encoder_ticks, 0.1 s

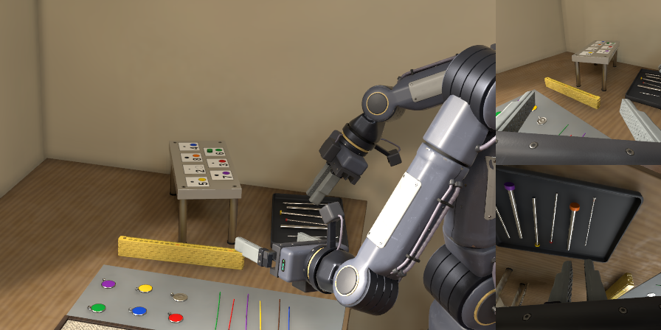R joints -68 41 -42 97 28 35 133, 471 105 92, 35 36 -87, -84 53 -12, 15. L joints 70 -8 -7 141 85 76 19, 316 375 140, 97 -17 -17, -20 -97 -15, 110. Torso joints 375. Camera -488 1219 760, 66 -64 -39, -68 -73 6
1279,2519,1574,3147,2368,2441,3567,15,2848,1963,1967,3647,3009,2915,2266,110,375

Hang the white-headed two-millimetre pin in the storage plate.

1272,2540,1568,3181,2411,2433,3641,15,2848,1963,1967,3647,3009,2915,2266,110,375
